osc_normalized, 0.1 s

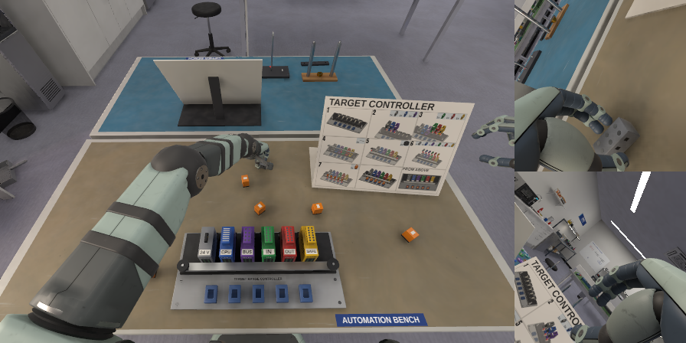R 423 -422 1182, 61 22 -76, 71 26 65, 32, tips 13 17 105, 20 61 105, 5 62 105, -8 34 55. L 665 -17 844, 1 -1 -100, -91 42 -1, 31, tips 12 -18 104, 20 -61 105, 6 -62 105, -8 -34 55. Base. Head 0 53. Camera 129 -3 1493, 60 0 -80, 0 -100 0

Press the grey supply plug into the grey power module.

[0.000, 0.000, 0.000, 0.000, 0.000, 0.000, 0.19, 0.000, 0.000, 0.000, 0.000, 0.000, 0.000, 0.000, 0.000, 0.000, 0.000, 0.000, 0.000, 0.000, 0.000, 0.000, 0.000, 0.000, 0.000, 0.39, 0.000, 0.000, 0.000, 0.000, 0.011, 0.000, 0.000, 0.000, 0.000, 0.000, 0.000, 0.000, 0.000, 0.000, 0.000, 0.000, 0.000]
